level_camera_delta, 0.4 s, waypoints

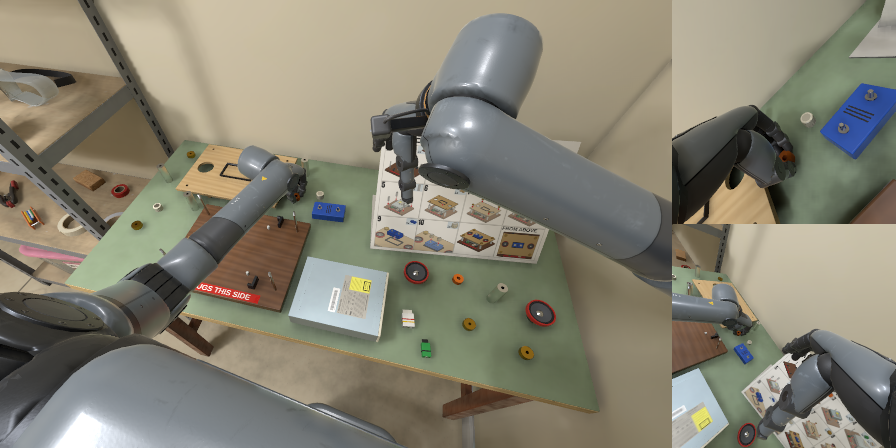R 93 324 355, 1 100 0, -19 1 98, 96, tips 17 -13 122, 29 106 123, 6 107 125, -18 107 121. L -116 655 598, 0 100 -1, -42 -1 -91, 15, tips 16 -30 123, 25 -60 125, 6 -63 124, -13 -40 64. Base. Camera 1493, 0 80 60, 100 0 0

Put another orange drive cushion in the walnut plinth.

R500500500t500500500i500500500m500500500r500500500 L493462479500483500485t501489498i499507498m500505499r500500496
